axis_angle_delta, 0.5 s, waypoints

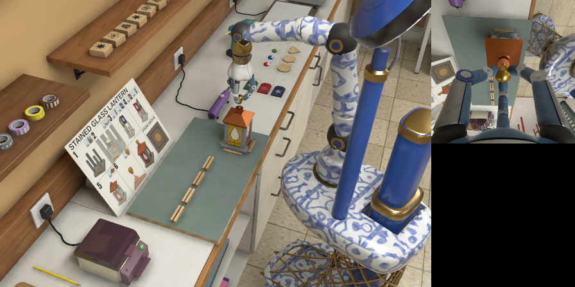R 437 107 242, 0 0 -100, -100 6 0, 22, tips 0 -19 146, 16 10 146, -17 9 146. Base. Camera -512 1144 1230, 54 -53 -65, -69 -72 0

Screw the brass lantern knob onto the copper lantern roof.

position: -0.1 0.0 -0.5; rotation: -0.19 -0.16 0.97 0.5; gripper: 0.7; thumb: 0.0 1.3 -0.6; index: -1.6 -1.0 -0.9; middle: 1.4 -0.8 -0.8
base: 0.0 0.0 0.0
